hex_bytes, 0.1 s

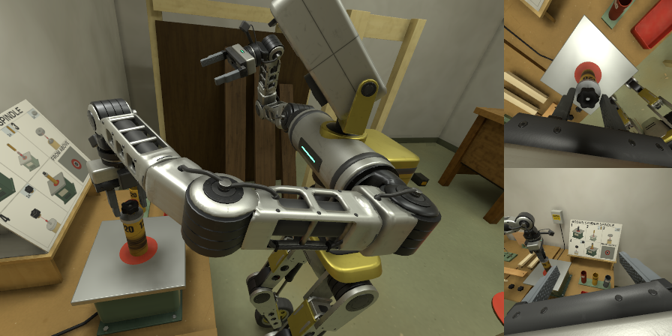R -106 151 777, -85 34 -39, -48 -23 85, 110. L -237 388 426, 0 100 0, 76 0 65, 46. Base. Camera 695, 5 52 85, 100 -10 0

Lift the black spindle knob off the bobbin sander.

800800800800800800000800800800801800A93952800800800
